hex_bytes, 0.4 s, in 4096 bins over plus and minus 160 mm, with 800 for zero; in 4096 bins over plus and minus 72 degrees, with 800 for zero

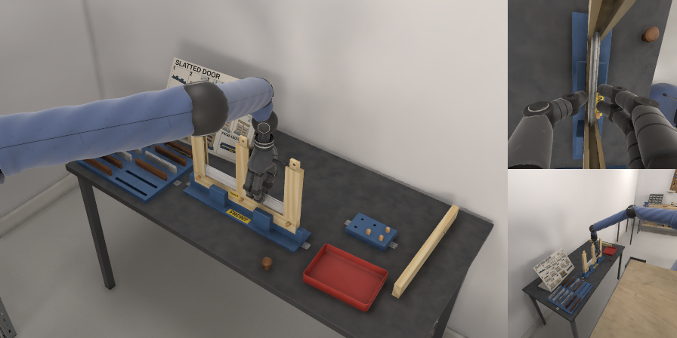R 29 1218 1346, -3 100 -7, -61 -7 -79, 15, tips 0 -19 176, 15 18 178, -15 18 178. Base. Camera 1331, 0 64 77, 100 0 0

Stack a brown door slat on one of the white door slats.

80D85F6A5800800800E3E8007F3801800800800800800800800800800
